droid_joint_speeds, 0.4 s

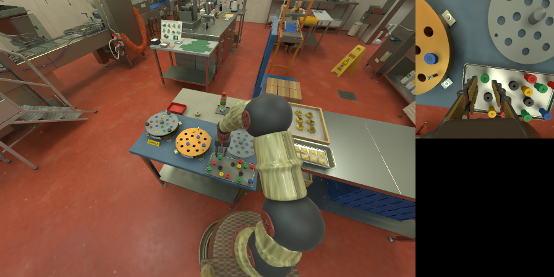R joints -9 16 35 95 0 34 19, 561 87 933, 1 0 -100, -17 -99 0, 36. Torso joints 277. Camera 54 191 1761, 61 -2 -79, -2 -100 0

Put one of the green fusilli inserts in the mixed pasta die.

[0.00, 0.04, 0.03, -0.02, 0.00, -0.05, 0.00, 0.73, 0.000]
